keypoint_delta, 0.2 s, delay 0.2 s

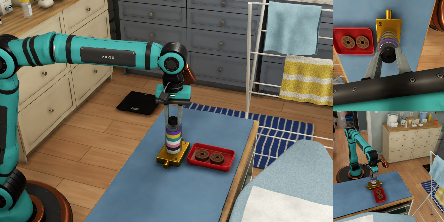R 13 772 1181, 0 100 0, -99 0 12, 31. Camera 937, -1 53 85, 100 1 0

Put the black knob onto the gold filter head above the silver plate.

R500501500489500494512500508
